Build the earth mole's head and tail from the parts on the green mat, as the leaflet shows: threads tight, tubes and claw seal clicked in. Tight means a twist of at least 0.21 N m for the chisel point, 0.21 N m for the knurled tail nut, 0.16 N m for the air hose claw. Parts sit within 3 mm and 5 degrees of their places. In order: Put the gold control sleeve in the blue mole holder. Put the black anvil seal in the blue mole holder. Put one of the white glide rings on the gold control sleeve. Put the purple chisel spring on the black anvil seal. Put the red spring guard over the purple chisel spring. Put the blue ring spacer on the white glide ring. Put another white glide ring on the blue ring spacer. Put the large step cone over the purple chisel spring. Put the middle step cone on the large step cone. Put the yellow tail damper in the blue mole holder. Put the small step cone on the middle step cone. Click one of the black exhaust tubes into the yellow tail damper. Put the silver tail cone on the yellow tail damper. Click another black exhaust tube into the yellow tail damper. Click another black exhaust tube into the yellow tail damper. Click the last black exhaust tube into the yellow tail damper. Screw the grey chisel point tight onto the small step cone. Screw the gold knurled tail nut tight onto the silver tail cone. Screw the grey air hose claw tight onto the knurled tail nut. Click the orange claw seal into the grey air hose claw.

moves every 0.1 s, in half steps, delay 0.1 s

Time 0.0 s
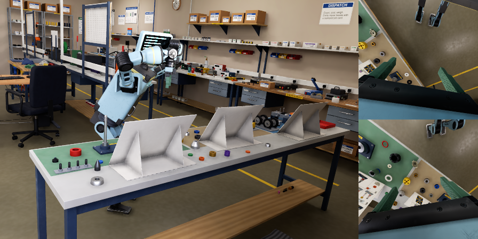C515 R486573738500600500506500600110e417536709 L490559820501600500507500600110e492539888

hold
B501500496
B503499487
B507498474
B510496460
B512495449
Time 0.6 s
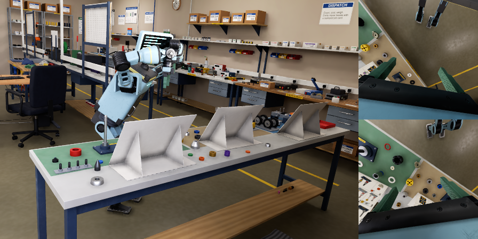C515 R481573731500600500513500599110e410536707 L491559813501600500514500599110e498539880

B515494440
B517494433
B517494429
B518493425
B518493425
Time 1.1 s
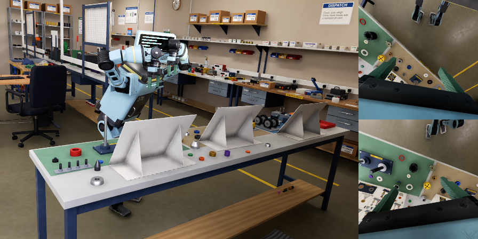C515 R462573712500600500535500594110e390536705 L490559789501600500536500593110e510539857

B517493428
B516494433
B515494440
B512495450
B509497461
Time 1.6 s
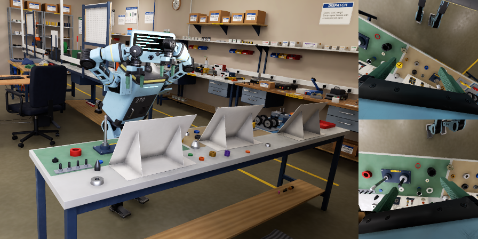C515 R435573696500600500558500582110e363536708 L482559764501600500559500581110e519539823

B507498473
B504499486
B505499494
B515499491
B530498480
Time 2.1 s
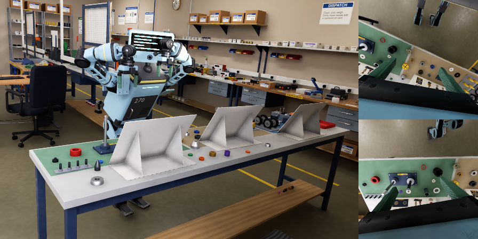C515 R427573693500600500564500577110e354536710 L479559757501600499565500576110e520539810

B544496471
B553495465
B557494462
B556494462
B553494464
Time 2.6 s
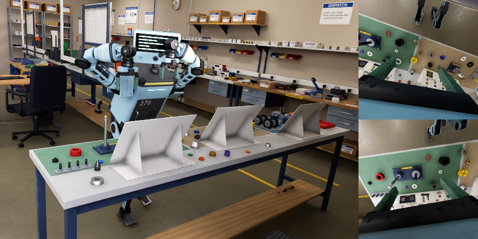C515 R429573673500600500573500569110e358536701 L489559730500600500573500568110e534539783

B544496470
B532497478
B517498489
hold
hold
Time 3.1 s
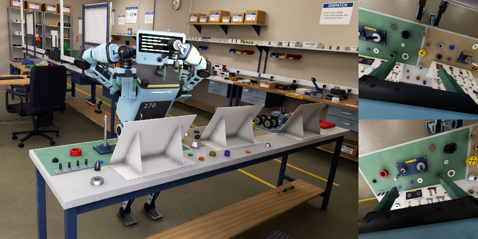C515 R429574659500600500578500562110e360536692 L493559711500600500579500562110e543539756

hold
hold
hold
hold
hold
